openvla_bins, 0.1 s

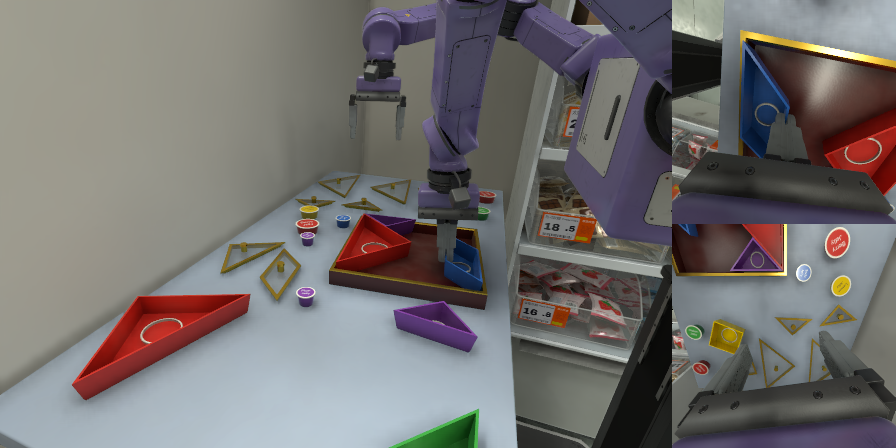R 92 -210 869, -1 92 40, -100 -5 8, 94. L 195 52 667, 8 92 37, -96 -4 28, 2. Base. Camera 355, 1 -92 -40

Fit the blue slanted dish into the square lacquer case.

128 128 128 128 128 128 255 128 128 128 128 128 128 35 128 128 128
